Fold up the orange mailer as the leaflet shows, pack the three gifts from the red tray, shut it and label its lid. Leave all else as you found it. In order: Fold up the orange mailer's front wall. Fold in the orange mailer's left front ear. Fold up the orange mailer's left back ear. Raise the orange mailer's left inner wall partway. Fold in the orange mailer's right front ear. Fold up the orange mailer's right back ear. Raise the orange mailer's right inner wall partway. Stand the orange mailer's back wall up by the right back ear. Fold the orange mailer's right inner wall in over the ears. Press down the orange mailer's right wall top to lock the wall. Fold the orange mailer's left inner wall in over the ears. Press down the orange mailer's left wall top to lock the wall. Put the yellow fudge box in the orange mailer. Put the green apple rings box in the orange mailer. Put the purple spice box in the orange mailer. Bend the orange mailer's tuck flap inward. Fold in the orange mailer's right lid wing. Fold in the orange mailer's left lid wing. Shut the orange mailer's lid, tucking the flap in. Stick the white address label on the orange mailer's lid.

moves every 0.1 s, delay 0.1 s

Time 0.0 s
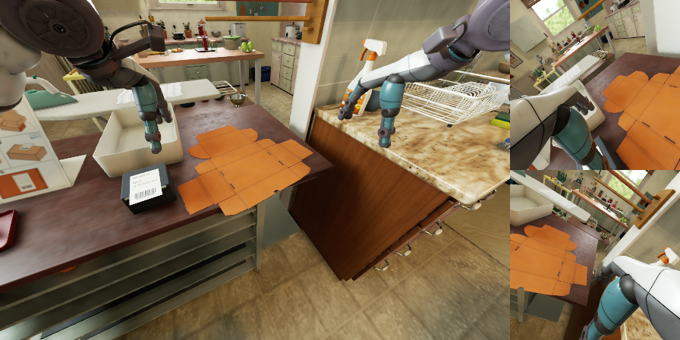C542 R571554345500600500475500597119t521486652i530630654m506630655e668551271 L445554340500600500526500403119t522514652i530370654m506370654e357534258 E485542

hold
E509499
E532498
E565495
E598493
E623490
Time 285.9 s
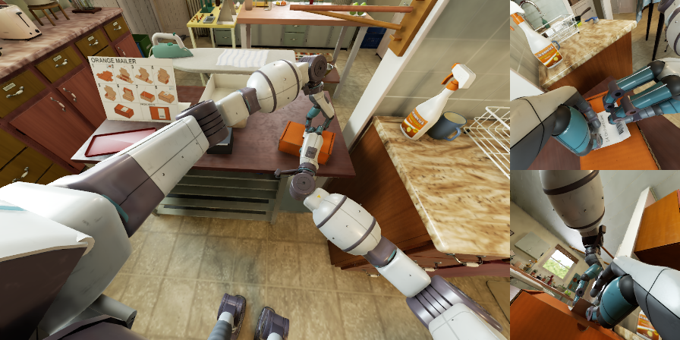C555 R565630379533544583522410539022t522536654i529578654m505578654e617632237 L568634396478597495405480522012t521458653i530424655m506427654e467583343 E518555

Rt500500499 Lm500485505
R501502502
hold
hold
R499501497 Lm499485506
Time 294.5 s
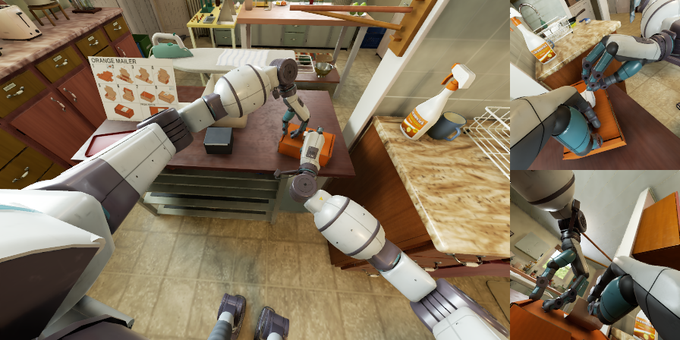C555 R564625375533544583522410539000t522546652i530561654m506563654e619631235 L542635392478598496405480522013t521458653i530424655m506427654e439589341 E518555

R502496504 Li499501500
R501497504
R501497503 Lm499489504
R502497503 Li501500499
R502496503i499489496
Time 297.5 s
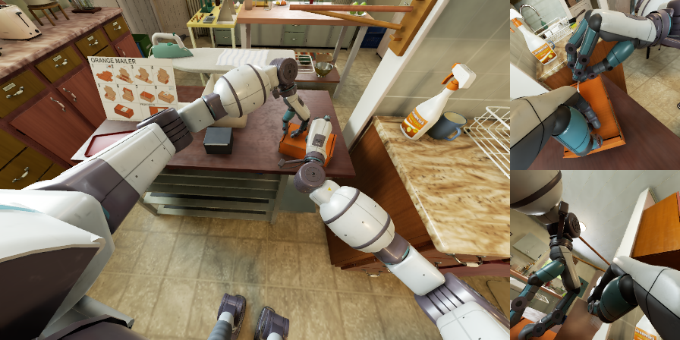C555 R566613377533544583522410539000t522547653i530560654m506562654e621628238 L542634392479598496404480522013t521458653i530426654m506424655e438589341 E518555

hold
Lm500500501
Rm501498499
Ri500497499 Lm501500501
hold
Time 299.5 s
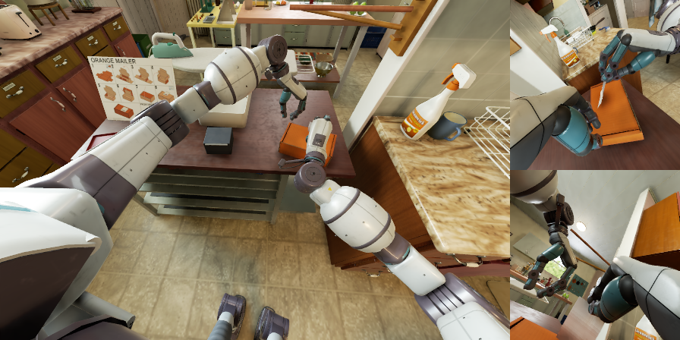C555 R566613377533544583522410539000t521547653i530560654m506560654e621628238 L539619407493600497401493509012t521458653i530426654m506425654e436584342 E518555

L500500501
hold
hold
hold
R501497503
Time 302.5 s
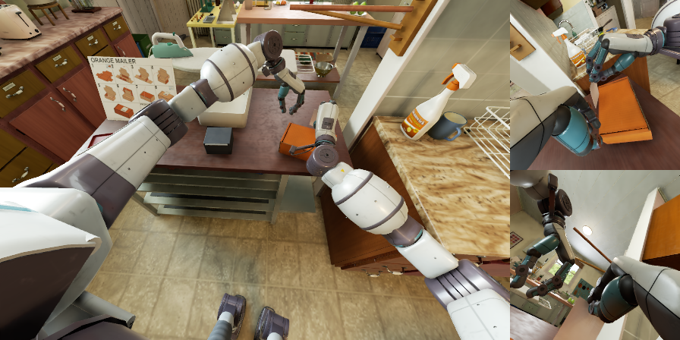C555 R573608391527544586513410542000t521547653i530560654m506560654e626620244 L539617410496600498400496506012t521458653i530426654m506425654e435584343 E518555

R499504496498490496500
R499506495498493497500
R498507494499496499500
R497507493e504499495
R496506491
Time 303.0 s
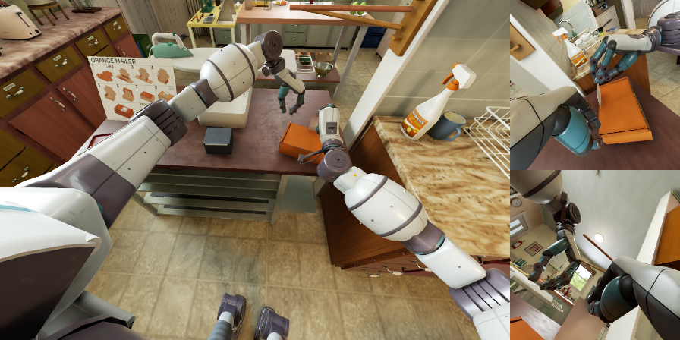C555 R571610388518545587502411546000t521547653i530560654m506560654e633616239 L539617410496600498400496506012t521458653i530426654m506425654e435584343 E518555

R496506490
R496507490
R496508490
R496509491
R496510491
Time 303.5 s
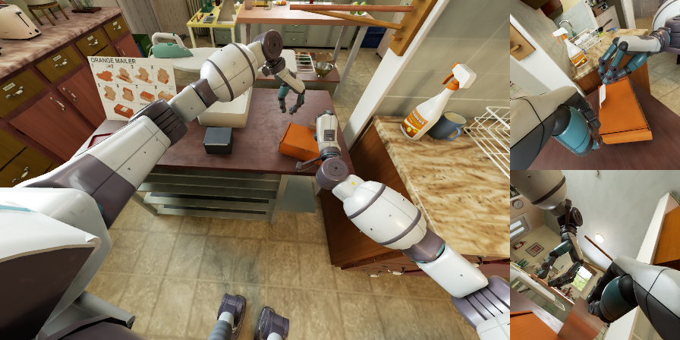C555 R569614383517545588501411546000t521547653i530560654m506560654e633618235 L539617410496600498400496506012t521458653i530426654m506425654e435584343 E518555

R496510492
R497510492e500502495
R497511493
R497512493
R497511494
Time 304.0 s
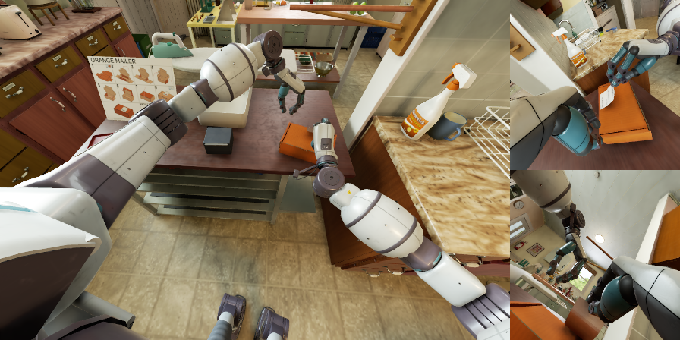C555 R567619378517545588501411545000t521547653i530560654m506560654e633620232 L539617410496600498400496506012t521458653i530426654m506425654e435584343 E518555

R498510495
R498510495
R498510495
R498509496
R498508496
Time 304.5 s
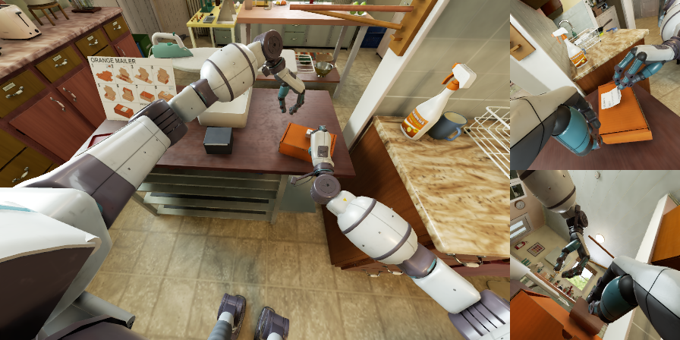C555 R566625375517545588501411546000t521547653i530560654m506560654e631622229 L539617410496600498400496506012t521458653i530426654m506425654e435584343 E518555

R498508496e501500498
R499508496e501500498
R499508497
hold
hold
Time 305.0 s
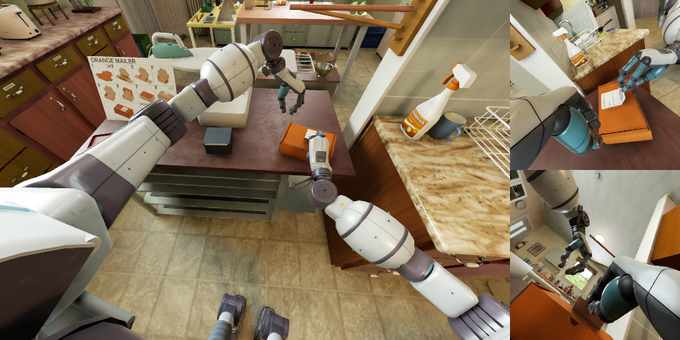C555 R565629373517545588502411545000t521547653i530560654m506560654e631623227 L539617410496600498400496506012t521458653i530426654m506425654e435584342 E518555

R500500500
hold
L504501498500500501500
L521504488499503504500e516495503
L539507478498506507500e534493505
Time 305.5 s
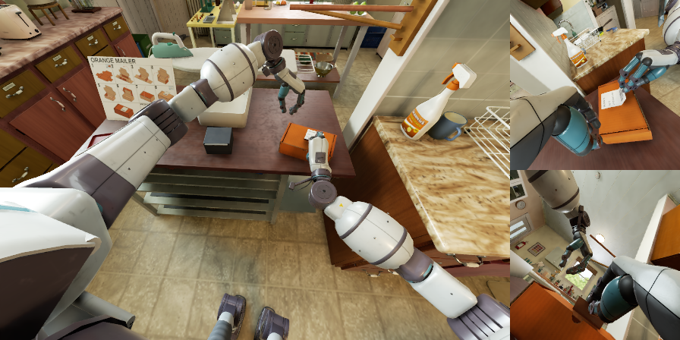C555 R565629373517545588501411546000t520547653i530560654m506560654e631623227 L540617409495600498400495506012t521458653i530426654m506425654e436584343 E518555

L549508473498507508500e544493504
L550509473498507508500e547494502
L545510474498507508500e546494500
L538513478498506507500e541496498
L522517487
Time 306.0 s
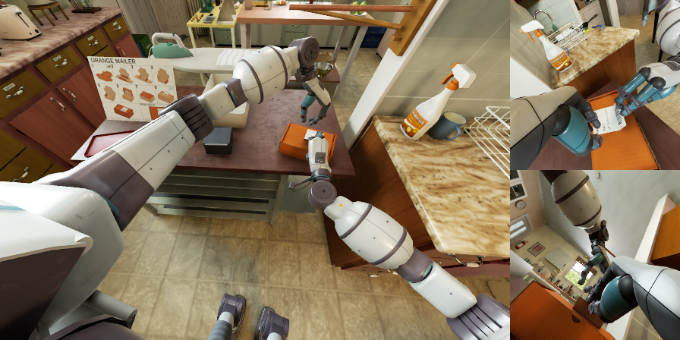C555 R565630373518545588502411546000t521547653i530560654m506560654e630624227 L562622396481598495403482518012t521458653i530426654m506425654e458580344 E518555

L508522495500501501500
L499520500
L499515500
L499511500
L500509500
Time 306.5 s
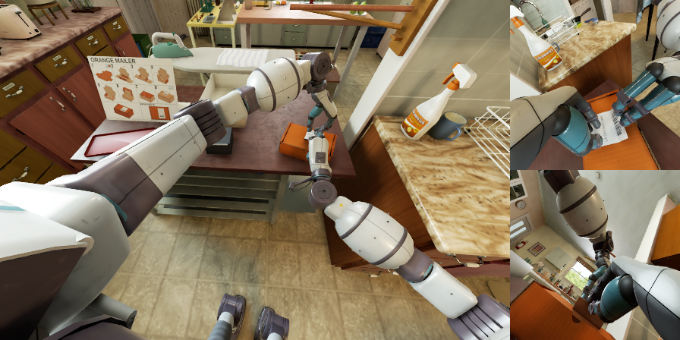C555 R565629373518545588501411546000t520547653i530560654m506560654e631623227 L568631393477597495405479521012t521458653i530426654m506425654e465583342 E518555

L499508501
L499508501
hold
L498505501i500499501
R500500500 L499498500m499497502
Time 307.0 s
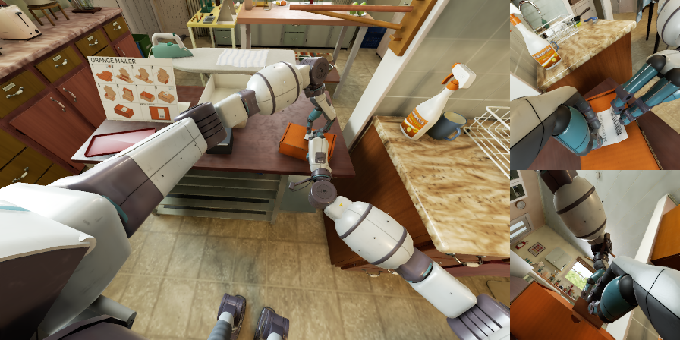C555 R565630373517545588501411546000t521546653i530560654m506560654e631624227 L568634393478597495404479521011t521458653i530427654m506427653e465584342 E518555

L499492498m499497503
Ri500500499m500502499 L496491491
Ri499496499m500499500 L494494485m501500500
Ri499499499m500502500 L494503488m501501499
Rt502507498 L497508496m500501499
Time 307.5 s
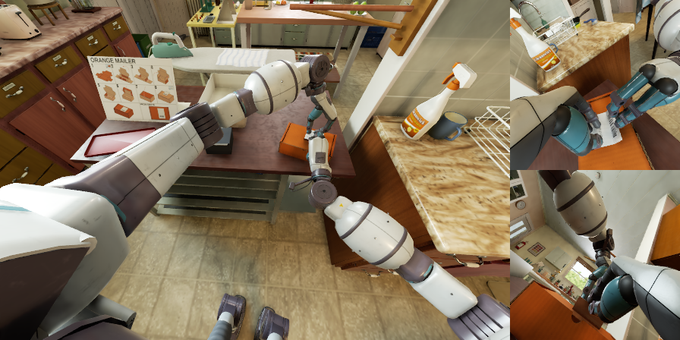C555 R565629373517545588501411546000t520547653i530560654m506561654e631623227 L567631389477597495405479521013t521458653i530425655m506424656e461585342 E518555

Rt502508498m500501499 L499511500
Rt502508498i500496498 L500511501
Rt502508498 L499508500
Rt502508497i500494497m500499499
Rt502509497m500498499 Lm500496502
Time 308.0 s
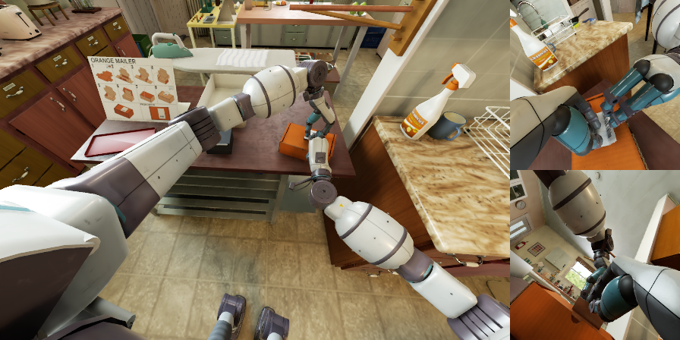C555 R565629373517545588501411545000t520550652i530563654m506562653e631624227 L566634388478597495404479521010t521458653i530427654m506428653e460587342 E518555

Rt502506498i500495498m500499500 Li500498500
Rt501502499i500498499m500500501 Li500497500m500495502
R500499499t501498500i500502500m500504501
R499498497t501492501i500510501m500511501 Lm500494503
R499498496t501488501i500514501m500515501 Li499497501
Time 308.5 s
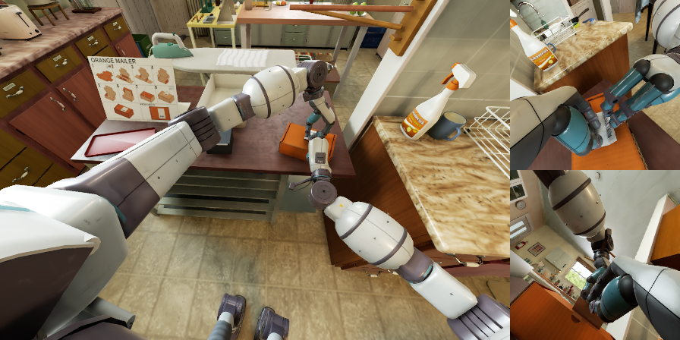C555 R565629373517545588501411545000t520549652i530564654m506563654e631624227 L566634388478597495404480521011t521458653i530427654m506428653e460587342 E518555

R499498496i500512501 Lm500494504
R499499497 Lm500493504
R499499497i500502500 Li500497501
R499498496 Lm500492504
R499498496
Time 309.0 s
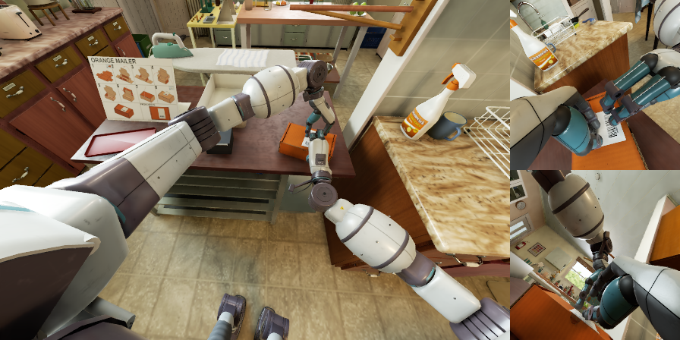C555 R564628371517545588501411546020t521538653i530578655m506578655e631624225 L566634388478597495404480521011t521458653i529426654m506427653e460587342 E518555

R499499497 Li500497501
R499499497 Lm499491505
R499499496
R499499496 Li501498502
R499499496 Lm499490505
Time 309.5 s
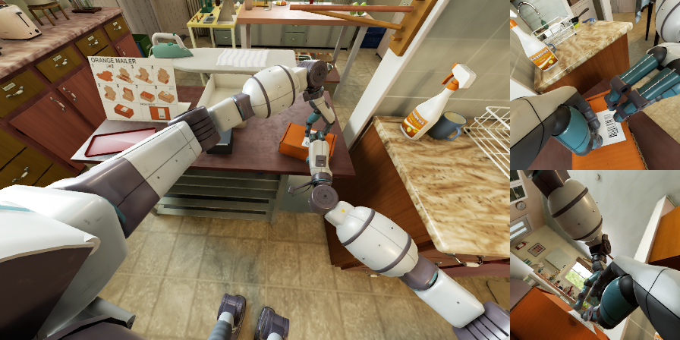C555 R563627368517545588501411545020t521537653i530578655m506578655e632624224 L566634388478598496404480521012t521458653i529425654m506427654e460587342 E518555

R499498497 Li501498501
hold
Lm500490504
Li500498500m500489504
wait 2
Lm499488505
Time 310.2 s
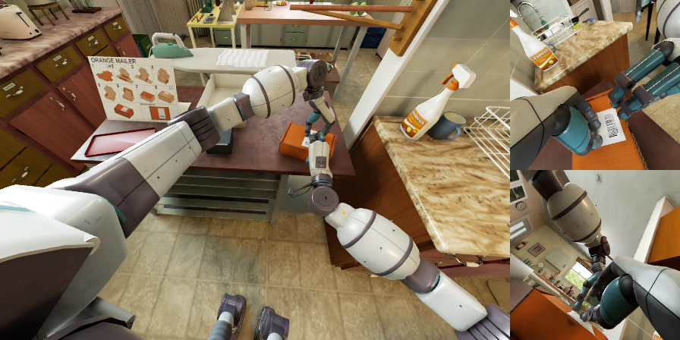C555 R563626366517545588501411546020t521537653i530578655m506578655e632624223 L566634388478598496404480521012t521458653i530425655m506427654e460587342 E518555

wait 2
R501501502
Re502496502 Lm500487505
hold
Li499499500
R507496494500502501500t500497501i500503500m500504500 L500504500499501501500m499487505
R518484482501506503500t500494501i500507500m500507500 L500495499
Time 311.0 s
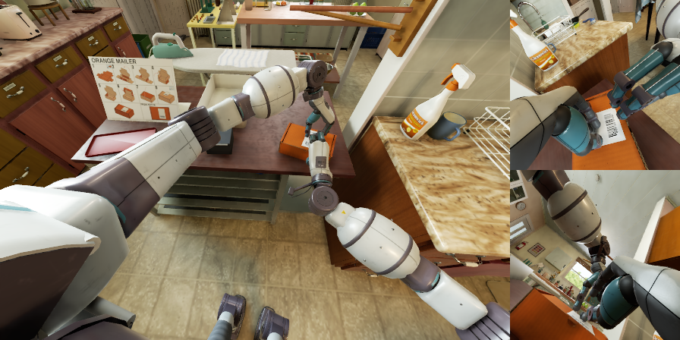C555 R563626366518545588502411545021t521537653i530578655m506578655e633623224 L566634389478597496404479521013t521458653i530425655m506426654e460587342 E518555

R526476474502510505500t500491500i500510500m500510500 L498491492499501501500i500501500
R528473471502511505500t500489500i500511500m500510500e510494481 L493493482e485501501
R528473471502511505500t500489500i500510500m500511500e511492482 L490499480499501500500m500506498e482504500
R528472472502511505500t500489500i500510500m500511500e509492482 L492506487m501510496
R522480478501509503500t500489500i500510500m500511500e506495486 L496511495m501510496
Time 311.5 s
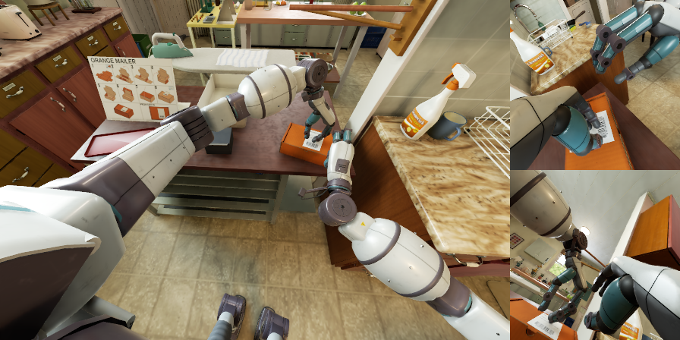C555 R577613351528544585517410541050t521523654i530593655m506594655e638620213 L563632382478597496405479523016t521458653i529425655m505418658e455587342 E518555

R511492490501505501500t500489500i500511500m500510500e502499494 L499513499
Rt500488500i500511500m500510500 L500510500
R500501501t500488500i500511500m500511500 L499506501
Rt500489500i500511500m500511500 L499501501i501499500
Rt500489499i500511499m500511499 L499494500
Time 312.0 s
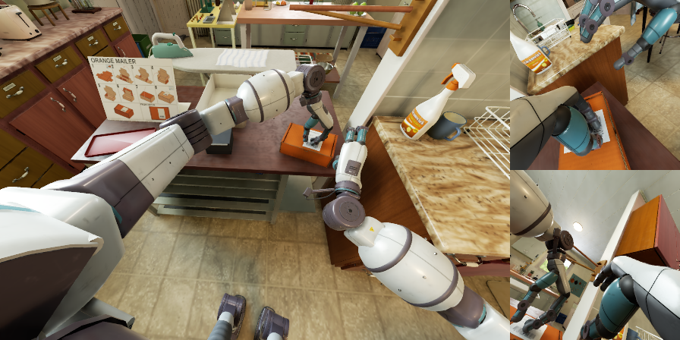C555 R582609347533544584521410539082t521507654i530609655m506609655e639619210 L563635381478597495405480523011t521458653i529426655m506427653e453590341 E518555

Rt500489499i500510499m500510499 L498490495m499498502
Ri500507500m500508500 L495491485m500499501
Rm500504500 L492499482
L493506488m500501499
R500500500 L497511496
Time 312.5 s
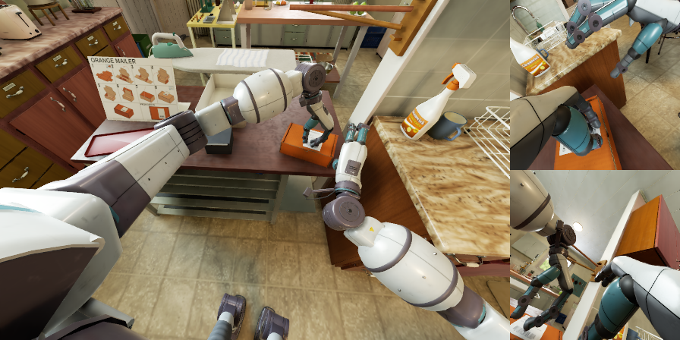C555 R582609347533544584521410539111t521492653i530624655m506624655e639619210 L561632376478597495405479523013t521458653i530425655m506425655e450590341 E518555

L499512500
L500509501500500500500
L499506500m500498501
L499506500m500497502
Li499499500m500496502
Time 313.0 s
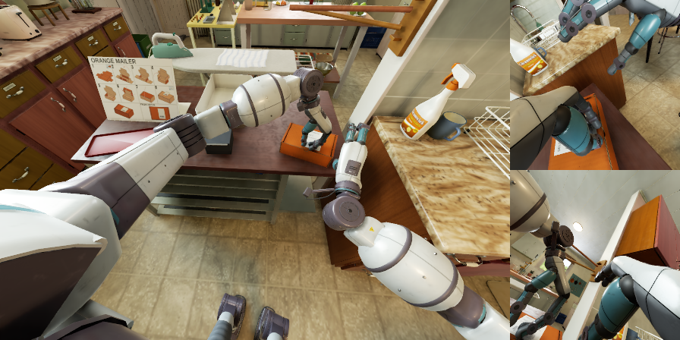C555 R582609347533544584521410539111t521492653i530624655m506624654e639619210 L560635375478597496405480523011t521458653i530426654m506428653e448592340 E518555

Lm500495503
Li499499501
Lm500494503
L497500501t500504500i500494501m500489504
L494491501t500507500i500489500m500484503
L488483502t500510500i500487500m500480503
L478477505t500511500i500490500m500485500
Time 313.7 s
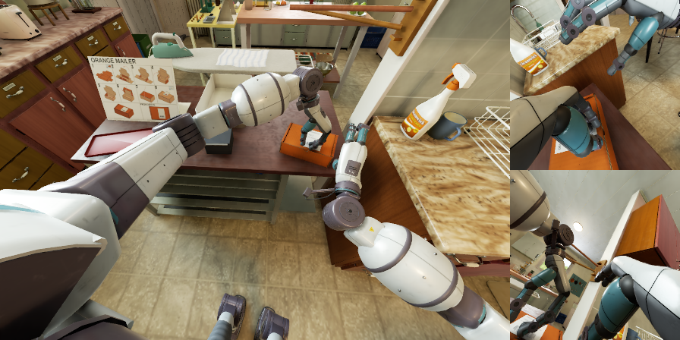C555 R582609347533544584521410539111t521492653i530624655m506624654e639619209 L559634375478597495405479523021t521462653i529421655m506420655e447592340 E518555

L466476506t500511500i501491500m500493499
L457477507t500511500i501491500m500496498e464488502
L452478508t500511500i500490500m500495499
L450477510t500512500i500490500m500492500
L450478509t500511500i500490500m500491500
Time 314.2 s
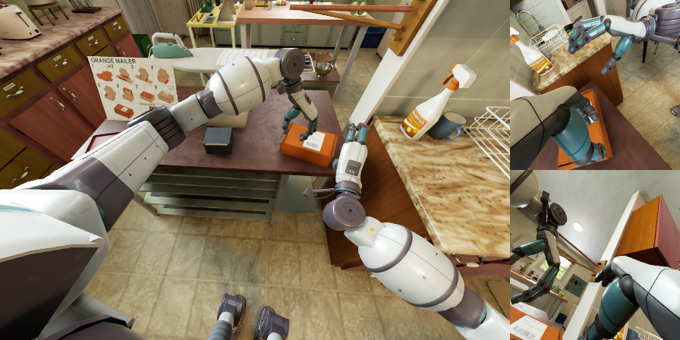C555 R582609347533544584521410539111t521492653i530624655m506624654e639618209 L540621378478597496405479523054t521479653i530404655m506404655e431586341 E518555

L451477509
L462483507
L481492503
hold
hold
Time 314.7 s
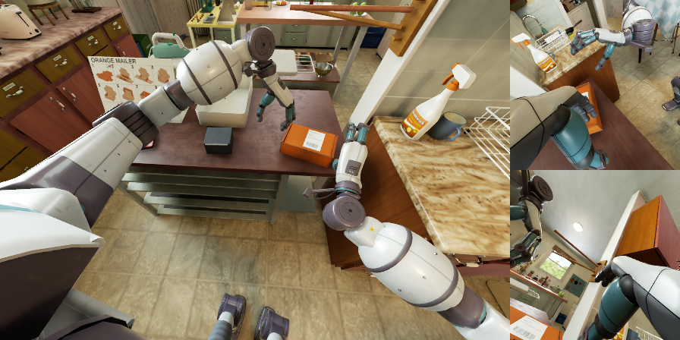C555 R582609347533544584521410539111t521492653i530624655m506624654e640619210 L519611382478598496405480523074t521489653i530395655m506395655e415582339 E518555

hold
hold
hold
L499500500
hold
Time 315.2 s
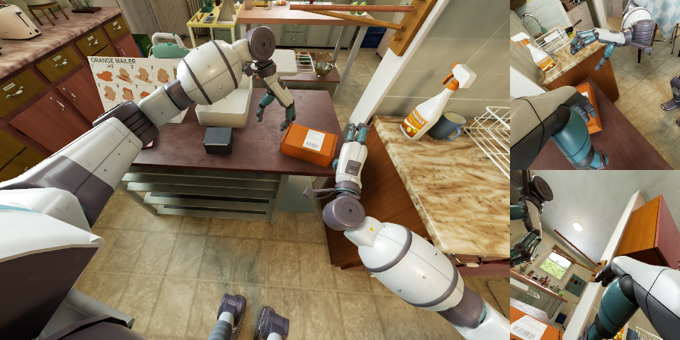C555 R582609347533544584521410539111t521492653i530624655m506624654e639619210 L519611381478597495405479523074t521489653i530394655m506395655e415582339 E518555

L500500500
hold
hold
hold
hold
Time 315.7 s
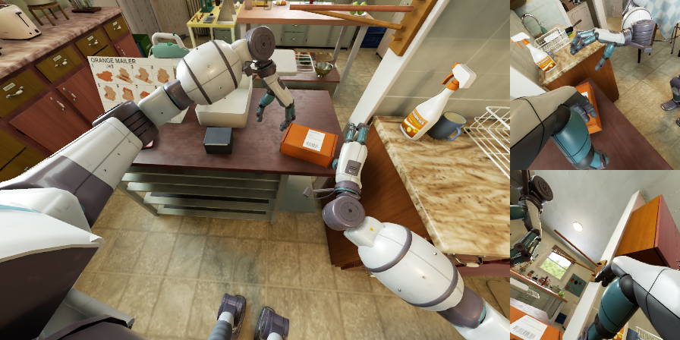C555 R582609347533544584521410539111t521492653i530624655m506624654e639619210 L519611381477597495405479523074t521489653i530394655m506395655e415582339 E518555

hold
hold
hold
hold
hold
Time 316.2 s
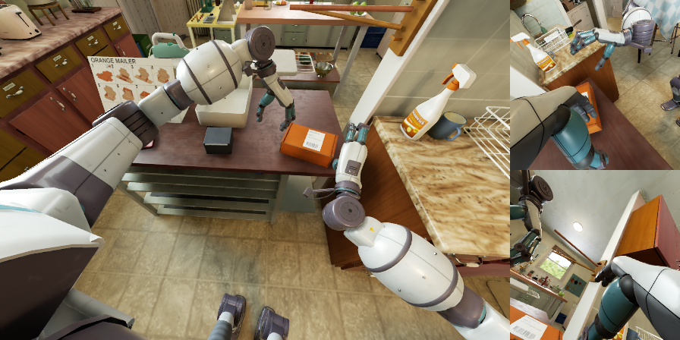C555 R582609347533544584521410539111t521492653i530624655m506624654e639619210 L519611381477597495405479523074t521489653i530394655m506395655e415582339 E518555

done
